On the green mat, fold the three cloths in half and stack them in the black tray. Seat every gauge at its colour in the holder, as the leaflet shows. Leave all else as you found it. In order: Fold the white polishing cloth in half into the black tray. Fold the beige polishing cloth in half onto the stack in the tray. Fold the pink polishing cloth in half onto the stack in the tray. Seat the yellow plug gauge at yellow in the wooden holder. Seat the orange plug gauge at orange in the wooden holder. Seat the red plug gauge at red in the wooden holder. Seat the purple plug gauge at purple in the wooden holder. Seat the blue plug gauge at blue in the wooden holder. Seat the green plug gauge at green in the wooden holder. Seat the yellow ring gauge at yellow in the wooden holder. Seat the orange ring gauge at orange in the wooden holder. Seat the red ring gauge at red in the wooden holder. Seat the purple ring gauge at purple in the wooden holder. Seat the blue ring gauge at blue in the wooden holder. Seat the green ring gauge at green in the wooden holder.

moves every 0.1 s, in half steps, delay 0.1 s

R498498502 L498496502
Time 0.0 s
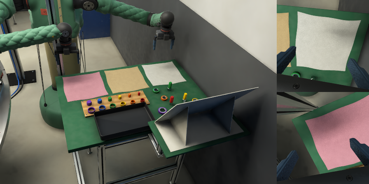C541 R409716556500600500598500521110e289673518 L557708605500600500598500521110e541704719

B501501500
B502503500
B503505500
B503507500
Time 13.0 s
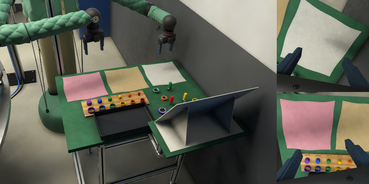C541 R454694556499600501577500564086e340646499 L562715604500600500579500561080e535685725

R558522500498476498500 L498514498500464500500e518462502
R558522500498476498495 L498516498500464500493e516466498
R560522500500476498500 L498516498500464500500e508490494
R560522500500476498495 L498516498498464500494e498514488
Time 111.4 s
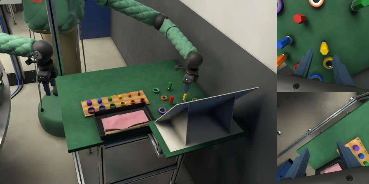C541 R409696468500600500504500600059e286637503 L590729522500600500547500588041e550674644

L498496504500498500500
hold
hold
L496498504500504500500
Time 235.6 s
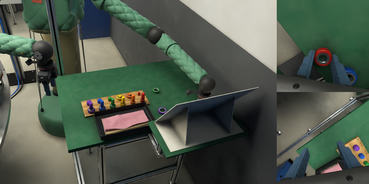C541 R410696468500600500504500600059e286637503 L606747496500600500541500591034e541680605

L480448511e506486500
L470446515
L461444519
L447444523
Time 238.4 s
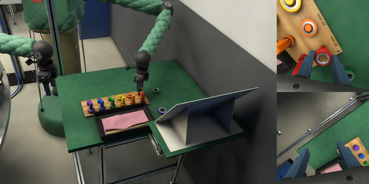C541 R410696468500600500504500600059e287637503 L520738529500600500541500591034e555657648

L500508504
hold
hold
L498496502
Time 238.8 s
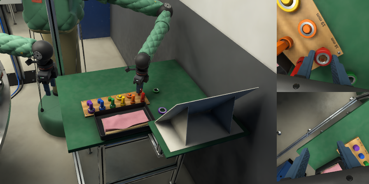C541 R410696468500600500504500600059e287637503 L520740529500600500541500591034e555658648

hold
hold
L500496502
L500500502
L500502504
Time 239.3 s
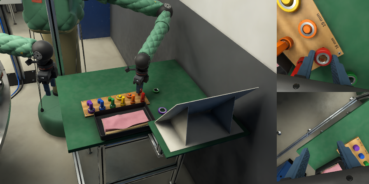C541 R410696468500600500504500600059e287637503 L520741529500600500541500591034e555659648

L498504504
L498504502
L498506502
L500506502
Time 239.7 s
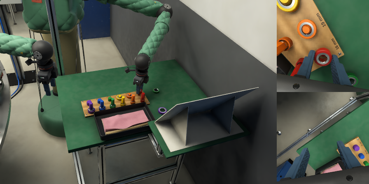C541 R410696468500600500504500600059e287637503 L520742529500600500541500591034e555660648

L500506504
L498506504
L498506504
L498506502
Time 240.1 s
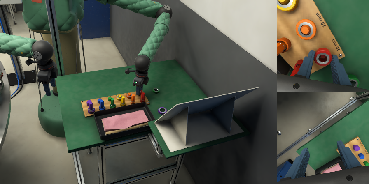C541 R410696468500600500504500600059e287637503 L520744529500600500541500591034e554662648

L500504502
L500504502
L498504502
L498506502
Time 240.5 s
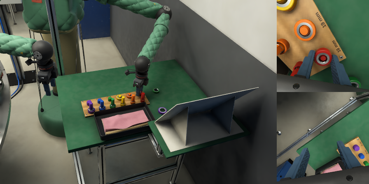C541 R410696468500600500504500600059e287637503 L520746529500600500541500591034e554663648

L500506502
L500506502
L498496502
hold
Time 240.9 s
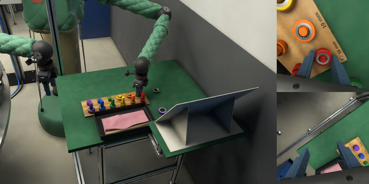C541 R409696468501600500504500600059e287637503 L520747529500600500541500591034e554664648

hold
hold
hold
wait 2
L500496502
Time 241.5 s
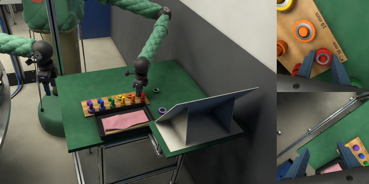C541 R410696468500600500504500600059e287637503 L520747529500600500541500591034e554664648

L500496502500500500510
L500496502500500500504
hold
hold
L498494504500500500505
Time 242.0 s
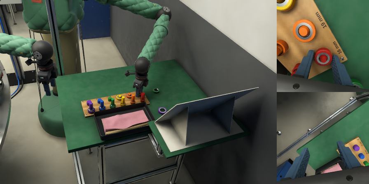C541 R410696468500600500504500600059e287637503 L520747529500600500541500591038e554664648

L498492504
L500490502
L500480502
L500466502
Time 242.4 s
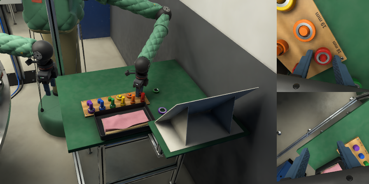C541 R410696468500600500504500600059e287637503 L520745529500600500542500591043e554663648

L498452504
L498444504
L498444504
L500444502
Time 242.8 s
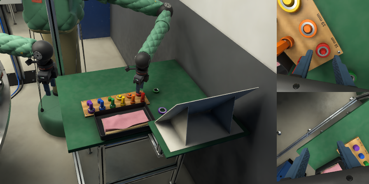C541 R409696468501600500504500600059e287637503 L520735529500600500542500591043e556655648

L500452504
L498466504
L500478504
hold
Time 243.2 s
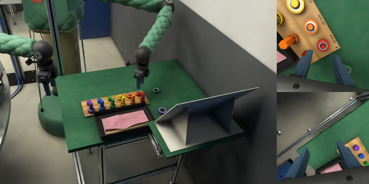C541 R410696468500600500504500600059e287637503 L520729529500600500542500591043e557650648

hold
hold
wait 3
L500496506
hold
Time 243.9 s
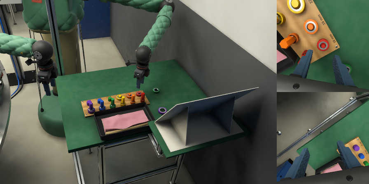C541 R410696468500600500504500600059e287637503 L520729529499600500542500591043e557649648

hold
hold
L506496498
L514496492500500498506
L525496481
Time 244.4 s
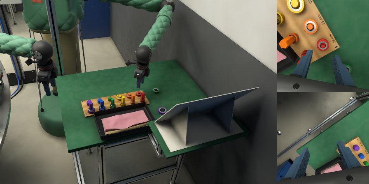C541 R409696468501600500504500600059e287637503 L521729528500600501541500591043e557651647

L535496473498500500513
L551496461
L561496452500500498508
L563500446500500498500
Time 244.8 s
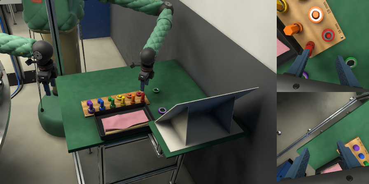C541 R410696468500600500504500600059e287637503 L529729521499600500542500591064e555660644

L564506444498500498506
L559514448
L553518453500500498503
L545522457
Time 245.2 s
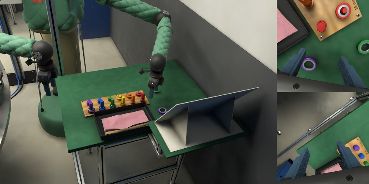C541 R410696468500600500504500600059e287637503 L542732510500600500541500591073e551671635

L539524463
L535524469
L531520473
L525514477498500498500
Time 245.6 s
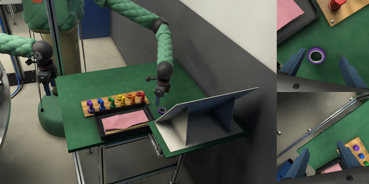C541 R410696468500600500504500600059e287637503 L551738501500600501542500591073e548678628

L520512483
L514508490
L508504496
L502498498
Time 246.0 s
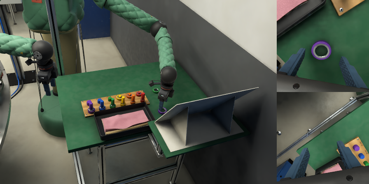C541 R410696468500600500504500600059e287637503 L554740498500600500542500591073e546680625

L500496500
hold
hold
L498500502
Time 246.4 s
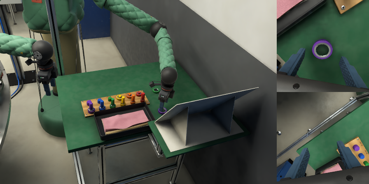C541 R409696468500600500504500600059e287637503 L555741498501600500542500591073e546680625

L498504502
L498512502
L498516502
L498520502500500502500
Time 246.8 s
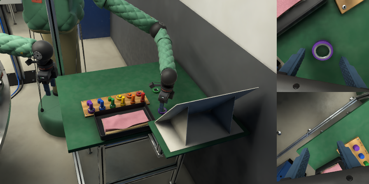C541 R410696468500600500504500600059e287637503 L555743498501600500542500591073e546682625

L498522502
L498520502
L498520502500500498496
L498514502
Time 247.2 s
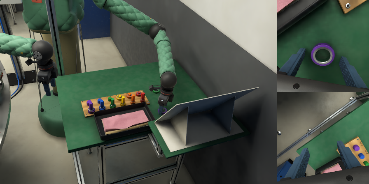C541 R410696468500600500504500600059e287637503 L555748497500600500542500591073e544684624

L498512502
hold
hold
hold
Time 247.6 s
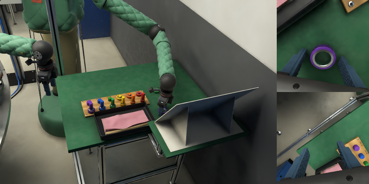C541 R410696468500600500504500600059e287637503 L555751497500600500542500591069e544685624

L498496504500500500488
hold
hold
hold
L498496502498500500477
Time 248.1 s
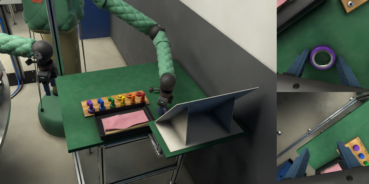C541 R410696468500600500504500600059e287637503 L554751498500600500542500591057e544685624

hold
L498496502500500500500
hold
L498496502500500500490
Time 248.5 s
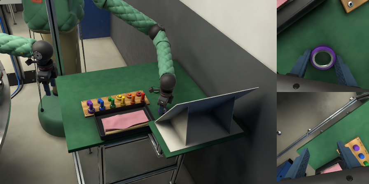C541 R410696468500600500504500600059e287637503 L554751498500600500542500591050e544685624

L498496502500500500490
L498496502500500500490
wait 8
L498496500
hold
hold
hold
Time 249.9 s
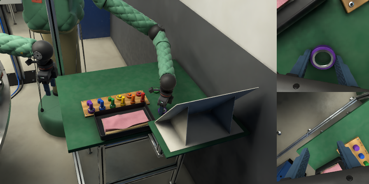C541 R410696468500600500504500600059e287637503 L554751497500600500542500591050e544685624

L498492502
L498486502
L498476502
L496466502
L490454502
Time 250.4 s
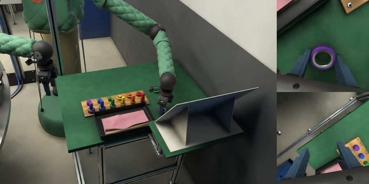C541 R410696468500600500504500600059e287637503 L554747497500600500542500591050e544684624

L480446505
L464442505
L452444503
L440444504
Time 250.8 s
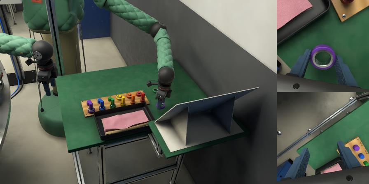C541 R409696468500600500504500600059e286637503 L548737498500600500542500591050e546681625

L432446504
L424452506
L416460506
L406472507
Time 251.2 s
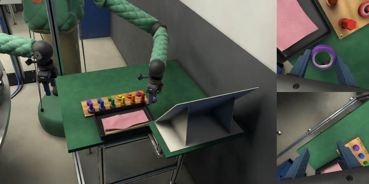C541 R410696468500600500504500600059e287637503 L533728498500600500542500591050e546680625

L400482505
L396490505e479532471
L394494505e477534469
L394496507
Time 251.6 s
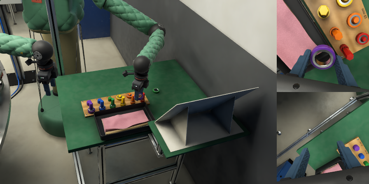C541 R410696468500600500504500600059e287637503 L512726499500600500542500591050e543685621

L392498507
L392496505
L390496507
L392496507e475524455
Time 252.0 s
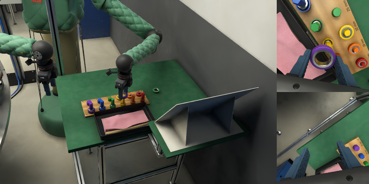C541 R410696468500600500504500600059e287637503 L488726500500600500542500591050e538692615

L392496507e481510451
L392494505e477512447
L392496505e476508445
L394496505e472514445
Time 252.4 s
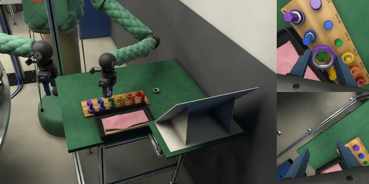C541 R410696468500600500504500600059e287637503 L468726501500600500542500591050e534694606

L404498507e475508447
L412506506e479504451
L432510504e479508461
L454518503e477520477
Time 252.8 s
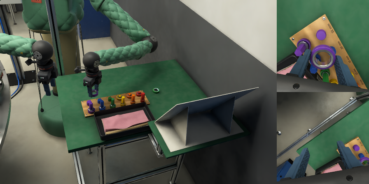C541 R409696468500600500504500600059e287637503 L450729502500600500542500591050e530695598

L470526503e480524487
L484532502
L492536504
L496532502
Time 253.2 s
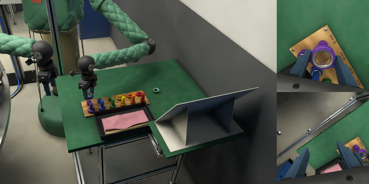C541 R410696468500600500504500600059e287637503 L447736502500600500542500591050e528698597

L496526502
L498516500
L498510502
hold
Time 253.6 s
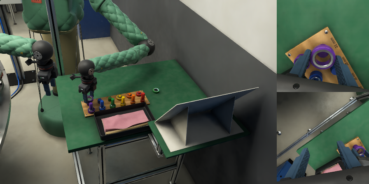C541 R409696468501600500504500600059e287637503 L447740502500600500542500591050e527700598

hold
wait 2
L498498502
L498502500
L498506500
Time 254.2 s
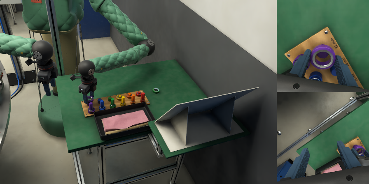C541 R410696468500600500504500600059e287637503 L447741502500600500542500591050e527700598

L498506502
L498506502
L498506502
L498506502
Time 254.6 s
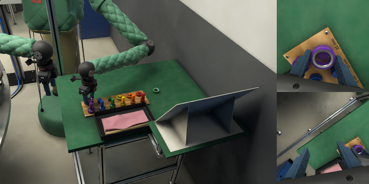C541 R410696468500600500504500600059e287637503 L447743502500600500542500591050e527701599

L498506502
L498504502
L498506502
L498506502
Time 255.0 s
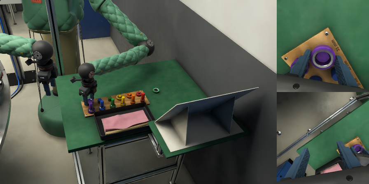C541 R410696468500600500504500600059e287637503 L447745502500600500542500591050e527701599

L498506502
L500504502
L500506500
L498506500
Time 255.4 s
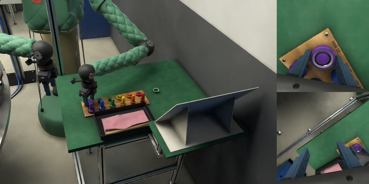C541 R409696468501600500504500600059e287637503 L447747502500600500542500591050e527702600

L498506502
L498504502
L500506502
hold
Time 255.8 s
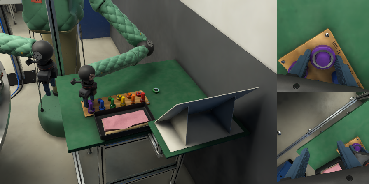C541 R409696468501600500504500600059e287637503 L447748502500600500542500591050e526702600

L498496502
hold
hold
hold
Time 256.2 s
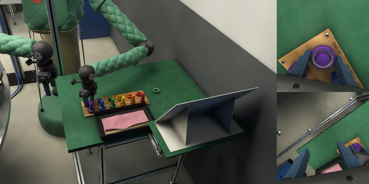C541 R410697468500600500504500600059e287637503 L447748502500600500542500591050e526702600

hold
hold
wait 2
L500496502500500500510
hold
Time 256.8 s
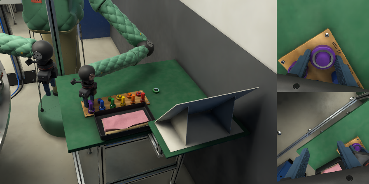C541 R410696468500600500504500600059e287637503 L447748502500600500542500591050e526702600

L498496502500500500508
L498492502
L498484500
L498470500
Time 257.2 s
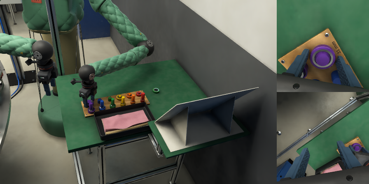C541 R410696468500600500504500600059e287637503 L447746502500600500542500591058e527702600

L498458502
L498450502
L498444502
L498444502
